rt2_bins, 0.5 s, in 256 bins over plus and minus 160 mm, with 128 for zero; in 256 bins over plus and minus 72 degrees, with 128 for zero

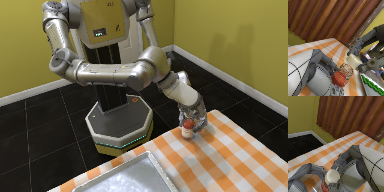R 790 43 133, -10 23 -97, 93 38 -1, 30, tips 15 26 134, 26 73 136, 7 72 135, -11 47 60. L 786 50 54, 51 -79 -33, -84 -54 -1, 35, tips 14 -25 134, 24 -76 135, 6 -77 135, -11 -74 131. Camera 1152 -303 598, -71 34 -62, 48 87 -7

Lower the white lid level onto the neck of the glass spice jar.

0 129 126 126 125 127 128 217 128 128 128 127 127 127 128 128 128 128 128 128 129 126 128 131 130 128 204 128 128 128 128 128 128 128 128 128 128 127 128
